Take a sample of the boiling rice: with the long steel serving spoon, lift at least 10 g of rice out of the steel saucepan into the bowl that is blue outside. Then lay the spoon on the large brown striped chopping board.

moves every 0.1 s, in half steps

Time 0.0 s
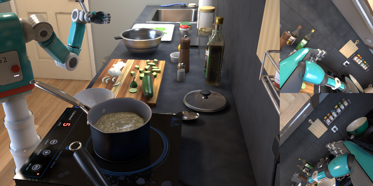C527 R396535423571490570571513431063t510492581i514569582m503570583r492570580l481569568e333583423 L459554531516485402401498484063t510508581i514431582m503430583r492430580l481431568e416605545

R498500501 L498500501
hold
R497498502 Lr500507501l500501501
R497498502 L497498502i501500500m501500500r500528496l501516505
Li502500500r501542478l504536497
Lm501500500r502534465l505541479
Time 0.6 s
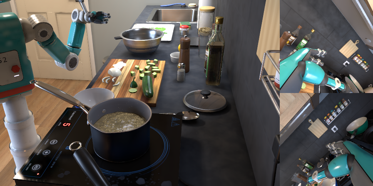C527 R396535423571490570571513431063t510492581i514569582m503570583r492570580l481569568e333582423 L459554531516485402401498484063t510508581i515431582m503430583r492458575l483449572e416605545

Lm501500500r501515471l503526470
Lr500503486l501508475
Lr500500497l500500490
Lt500499500i500501500m500501500r500500496l500499495
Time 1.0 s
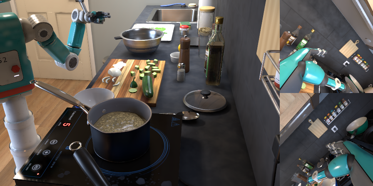C527 R396535423571490570571513431063t510492581i514569582m503570583r492570580l481569568e333582423 L459554531516485402401498484063t510508581i516431582m504430583r493474547l486475542e416605545

L502504496504502495500t500486501i500514501m500512500
L511512487512506488500t500486501
L522526470521510478500t500487500i500512500m500512500
L533542454533514466500t500496500i500501500m500505500
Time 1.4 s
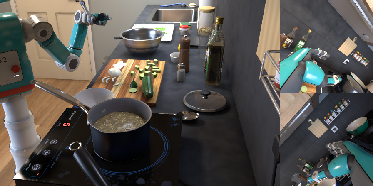C527 R396535423571490570571513431063t510492581i514569582m503570583r492570580l481569568e333582423 L461557528511493401401508489041t510494582i516444583m504442583r493474543l486474539e417606543

L539550441543520455500t501486499i499506500m500509499
L543554436547522450500t500496500i500504500m500505500
L545558432549522449500t501484497i499508499m500506499
L544558431550522448500t499503500i500501499m500501500
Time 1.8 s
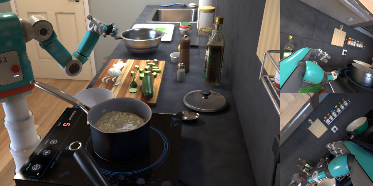C527 R396535423571490570571513431063t510492581i514569582m503570583r492570580l481569568e333582423 L471570513498525403410542512026t510485582i515450583m504449582r493474543l486474539e422608536

L544558431550522448500
L544556431550522448500i501498500m500499501
L543558432550522448500
L542558430549522446500
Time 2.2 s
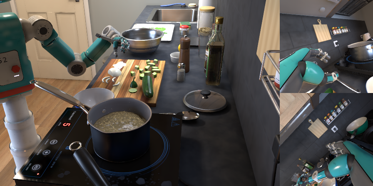C527 R396535423571490570571513431063t510492581i514569582m503570583r492570580l481569568e333582423 L481584498499559419436561546030t509489582i516449582m504449583r493474543l486474539e429605533

L542558430549524446500
L542558430550524448500
L541558428550522448500
L541560428549522446500
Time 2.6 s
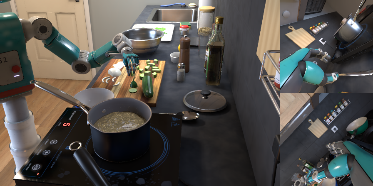C527 R396535423571490570571513431063t510492581i514569582m503570583r492570580l481569568e333582423 L491597483515582445471557577030t509489582i516449582m504449583r493474543l486474539e437601529

L539560429548522447500
L539560429549522449500
L532552438543520455500
L525540452535516465500
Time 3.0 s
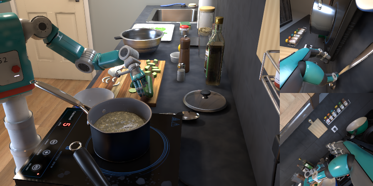C527 R396535423571490570571513431063t510492581i514569582m503570583r492570580l481569568e333582423 L500611468540587471502531595030t509489582i516449582m504449583r493474543l486474539e444596520

L515526467523510476500
L507512484512506488500
L500504496
L496500500499500498500
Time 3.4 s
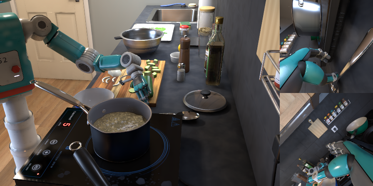C527 R396535423571490570571513431063t510492581i514569582m503570583r492570580l481569568e333582423 L503615464549585478510519598030t509489582i516449582m504449583r493474543l486474539e445594516

L497498502
hold
hold
L498506501
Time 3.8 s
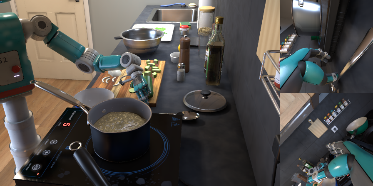C527 R396535423571490570571513431063t510492581i514569582m503570583r492570580l481569568e333582423 L503615464549584478510520598030t509489582i516449582m504449583r493474543l486474539e445595516

L503520498
L509532495
L510540494500498500500
L507540496
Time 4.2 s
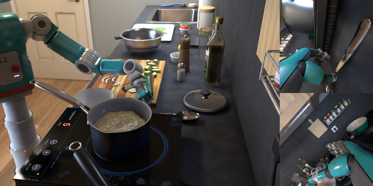C527 R396535423571490570571513431063t510492581i514569582m503570583r492570580l481569568e333582423 L506622462549584478509520598030t509489582i516449582m504449583r493474543l486474539e446594513

L502532499
L498520501
L497514502
L497508502
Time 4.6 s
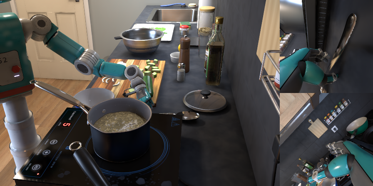C527 R396535423571490570571513431063t510492581i514569582m503570583r492570580l481569568e333582423 L506627462549584478509520598030t509489582i516449582m504449583r493474543l486474539e446594510

hold
Lt502500500
hold
Lt502499500i500501500m500502499
Lt502495500i500504500m500506499
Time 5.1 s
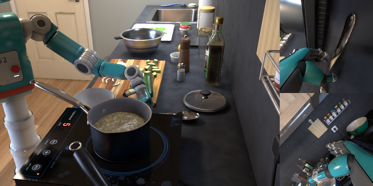C527 R396535423571490570571513431063t510492581i514569582m503570583r492570580l481569568e333582423 L506627462549584479509519598029t508489582i516450582m504450583r493474543l486474539e446593510

Li500504500m500505500
Li500505500m500504500
Lt501496500i500504500m500504500
Lt501496500i500504500m500505500
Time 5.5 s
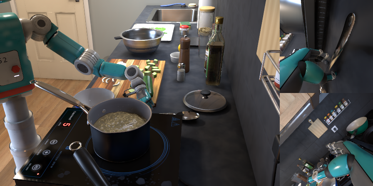C527 R396535423571490570571513431063t510492581i514569582m503570583r492570580l481569568e333582423 L506627462549584479509519598018t509484582i516455582m504456582r493474543l486474539e446593510

Lt501496500i500504500m500505500
Lt501496500i500504500m500505500
Lt501496500i500504500m500505500
Lt501498500i500504500m500501500
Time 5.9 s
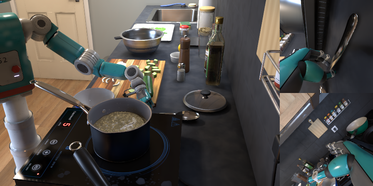C527 R396535423571490570571513431063t510492581i514569582m503570583r492570580l481569568e333582423 L506627462549584479509520598011t509481582i516460583m504461583r493474543l486474539e446593510

Lt501501500i500504500m500500499
Li500505500
Li499505500
hold
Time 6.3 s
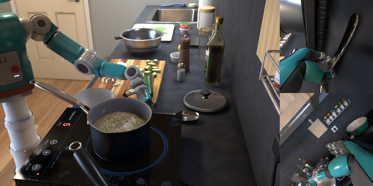C527 R396535423571490570571513431063t510492581i514569582m503570583r492570580l481569568e333582423 L506627462549584479509520598010t509482582i516464583m504460582r493474543l486474539e446593510

Lt502490498i498504498m500504499
Lt503481493i498507496m499508496r500500498l501500498
Lt503475489i498510494m499510495
Lt501488495i499506497m499507497
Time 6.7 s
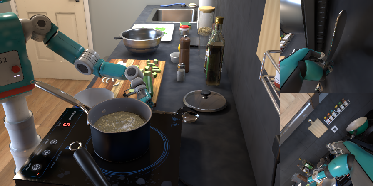C527 R396535423571490570571513431063t510492581i514569582m503570583r492570580l481569568e333582423 L506628462549584478509520598000t510468578i516470580m503466580r493474542l486474537e446594510

Lt501493498r500500498l500500498
Lt501497500i498502500m500502500
L497500502t501500500i499502500m501501500r500500498
Lt501499500r500500498l500500498
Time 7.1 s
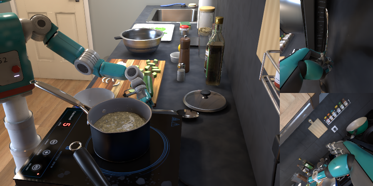C527 R396535423571490570571513431063t510492581i514569582m503570583r492570580l481569568e333582423 L506628462549584478509520598000t509470579i515468582m504466581r493474540l486474536e446593510

Li499504499m500502500
Lr500500498
L496500500501502502500t502497499r500499499l500499499
Lt502494497i499504498m500504498
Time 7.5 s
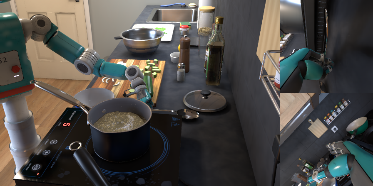C527 R396535423571490570571513431063t510492581i514569582m503570583r492570580l481569568e333582423 L506628462549585478510519598000t509470580i515469582m503467581r493473538l486474534e446593509

L495500503500500500500t502491496i499505497
Lt503490495i498506497m500505497r500499499l500499500
Lt503488494i497507497m500507496
Lt503486492i497508496m500508495
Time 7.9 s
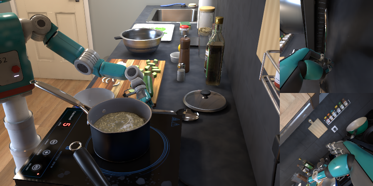C527 R396535423571489570571513431063t510492581i514569582m503570583r492570580l481569568e333582423 L506628462549585478510519598000t509469579i515471581m503467581r493472537l485472534e446593509

Lt504485492i498509495r500499500
Lm500508495
Lt503487493i497508496m501507496
hold
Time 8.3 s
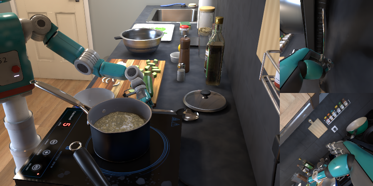C527 R396535423571490570571513431063t510492581i514569582m503570583r492570580l481569568e333582423 L506628462549585478510519598000t510467579i514471581m503468580r493471537l485472534e446593509

hold
L497494502
L497488502
L497478502t502490495i497507497m500506497
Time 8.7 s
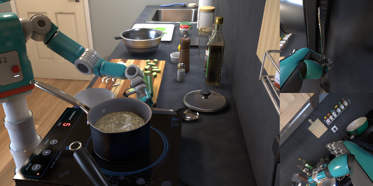C527 R396535423571490570571513431063t510492581i514569582m503570583r492570580l481569568e333582423 L506626462549585479510519598000t510467579i515471581m503469580r493471537l485472534e446593510

L494468501t501497499i498504498m500503499
L490456504t501498500
L486448504t500497499i498504498m500503499
L482440504
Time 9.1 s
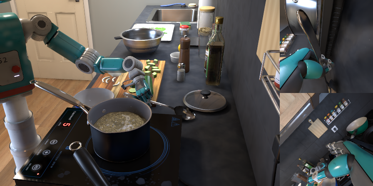C527 R396535423571490570571513431063t510492581i514569582m503570583r492570580l481569568e333582423 L505617463549585479510519598000t509468580i514471582m503469581r493471537l485472534e446594513

L480436505t502496498
L479436504t502493497i499505498m500504498
L482436504t502491496i498506497m499505497e505494501
L482438504t502489494i497507496m499506496
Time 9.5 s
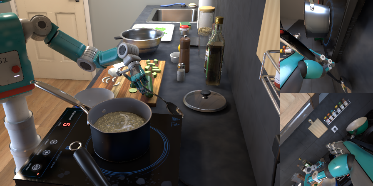C527 R396535423571490570571513431063t510492581i514569582m503570583r492570580l481569568e333583423 L501603463549585479509519598000t510467579i516471581m503469581r493471537l485472534e447593517

L482444504t502487493i496507496m499507496
L486458504t503485491m500508495
L489472502i496508496m499509495
L494486501
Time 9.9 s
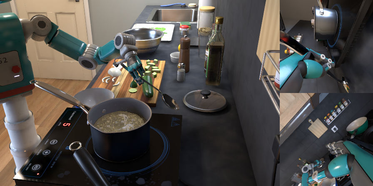C527 R396535423571490570571513431063t510492581i514569582m503570583r492570580l481569568e333583423 L499595464549585479509519598000t511466579i516471582m504470581r493471537l485472534e448591517

Lt502485491
Li495510494
hold
hold
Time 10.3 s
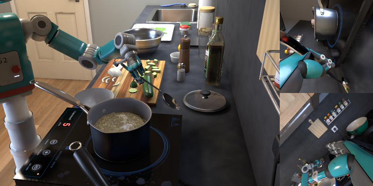C527 R396535423571490570571513431063t510492581i514569582m503570583r492570580l481569568e333583423 L499595464549585478509519598000t510465579i515472581m504470581r493471537l485472534e448591517

Li497507496
L495496503
hold
L494496501i497509495
hold
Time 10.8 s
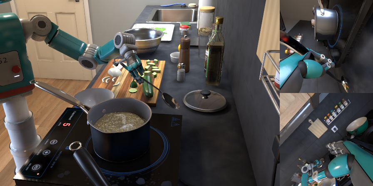C527 R396535423571490570571513431063t510492581i514569582m503570583r492570580l481569568e333583423 L499595464549585478509519598000t510465579i515471581m504470581r493471537l485472534e448591518

hold
hold
Lt505478482i495514491m498513490
Lt506474476i494517489m498516487
Lt506474475
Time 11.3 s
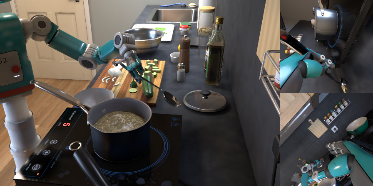C527 R396535423571490570571513431063t510492581i514569582m503570583r492570580l481569568e333583423 L499595464549585478509519598000t510458575i514473581m503478576r493471537l485472534e448591518

Lt506478479i492516488m499510492
Lt506483484m499506496
hold
Li493513489m499506495
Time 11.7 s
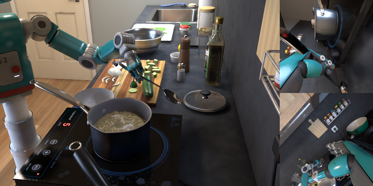C527 R396535423571490570571513431063t510492581i514569582m503570583r492570580l481569568e333583423 L499595464549585478509519598000t510457573i514475580m503479576r493471537l485472534e448591518

Lt506483484i493513490
hold
hold
L493486500499500498500
L488472496498502497500t505484485
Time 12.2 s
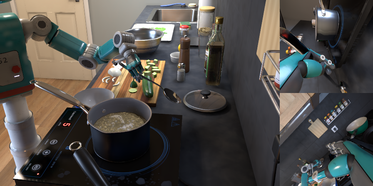C527 R396535423571490570571513431063t510492581i514569582m503570583r492570580l481569568e333583423 L498593463549584478510520598000t510456573i514475580m503479575r493471537l485472534e448591518

L482452490496504493500
L476434484495506491500
L471424480495506489500
L467422476494508490500
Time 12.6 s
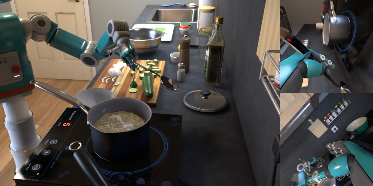C527 R396535423571490570571513431063t510492581i514569582m503570583r492570580l481569568e333583423 L493579459554580473515522596000t510456573i514475580m503479575r493471537l485472534e450587516

L461430467495510491500
L452442456493510493500
L442456444494512494500
L434466435493516497500
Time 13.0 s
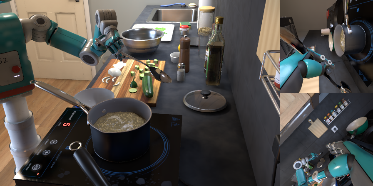C527 R396535423571490570571513431063t510492581i514569582m503570583r492570580l481569568e333583423 L483568448554576465524525594000t510456573i514475580m503479575r493471537l485472534e452583509

L432472431493516497500
L433474433493516497500
L434478435496518500500e482490440
L435482439498520504500
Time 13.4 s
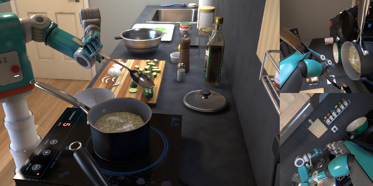C527 R396535423571490570571513431063t510492581i514569582m503570583r492570580l481569568e333582423 L469563433549575456536529589000t510456573i514475579m503479575r493471537l485472534e450581497

L434486442498520508500
L437492447499520510500
L448494457501518509500
L460494468502514508500
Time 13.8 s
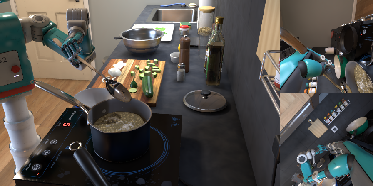C527 R396535423571489570571513431063t510492581i514569582m503570583r492570580l481569568e333582423 L456561422537578450546531583000t510456573i514475579m503479575r493471537l485472534e446578488

L476496484500510504500
L491498496
L497500502
hold
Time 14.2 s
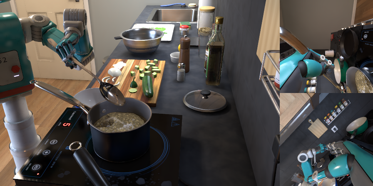C527 R396535423571489570571513431063t510492581i514569582m503570583r492570580l481569568e333582423 L454561420535579449548532582000t510456573i514475579m503479575r493471537l485472534e445578485

hold
hold
hold
hold
L501498506
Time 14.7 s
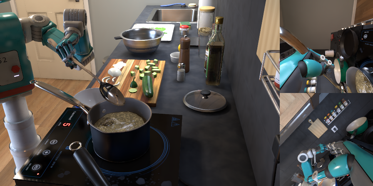C527 R396535423571489570571513431063t510492581i514569582m503570583r492570580l481569568e333582423 L454561420535579449548532582000t510456573i514475579m503479575r493471537l485472534e445578485

hold
hold
hold
L498502501506500510500
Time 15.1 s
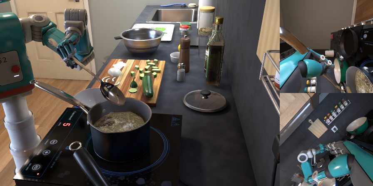C527 R396535423571489570571513431063t510492581i514569582m503570583r492570580l481569568e333582423 L454561420535579449548532582000t510456573i514475579m503479575r493471537l485472534e445578486

L497504499513500520500
L498506497515502524500
L500510496513502525500
L496520500511500522500
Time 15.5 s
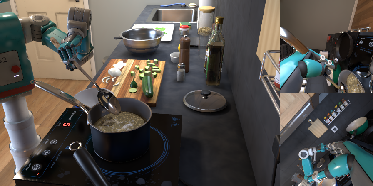C527 R396535423571489570571513431063t510492581i514569582m503570583r492570580l481569568e333582423 L454563419520588457544531584000t510456573i514475579m503479575r493471537l485472534e444575483

L491530505510500517500
L489538509507500512500
L489540509506500510500
L506528499511500519500
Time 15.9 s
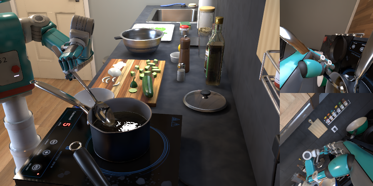C527 R396535423571489570571513431063t510492581i514569582m503570583r492570580l481569568e333582423 L452571420510592463540530586000t510456573i513475579m503479575r493471537l485472534e443579484

L526514489517500527500
L533510485517500527500
L527512486511500519500
L513514494500500504500
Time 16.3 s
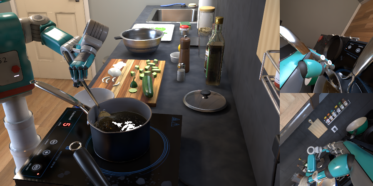C527 R396535423571489570571513431063t510492581i514569582m503570583r492570580l481569568e333582423 L457575416493596474535527590000t510456573i513475579m503479575r493471537l485472534e443570480

L499516503494500490500
L497518507489500481500
L497520507487500480500
L500520504487500480500
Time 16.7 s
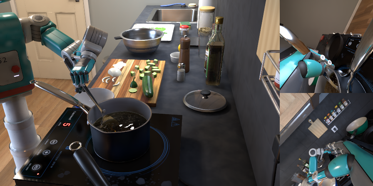C527 R396535423571489570571513431063t510492581i514569582m503570583r492570580l481569568e333582423 L458579416503594467538529588000t510456573i513475579m503479575r493471537l485472534e443576483

L503520501489500481500
L510514496492500486500
L516508492496500493500t504489492i495509494m500502499r500500499
L520504490498500497500t502496499i497505497m500498502l500500499
